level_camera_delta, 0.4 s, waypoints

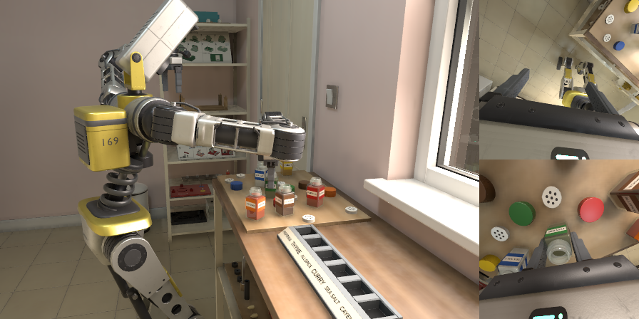R 106 386 1168, 0 100 0, -15 0 -99, 44. L -266 92 1455, 0 100 0, 58 0 -82, 110. Base. Camera 452, 0 25 97, 100 0 0

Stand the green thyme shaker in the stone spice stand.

R500447499500501500490 B500500500
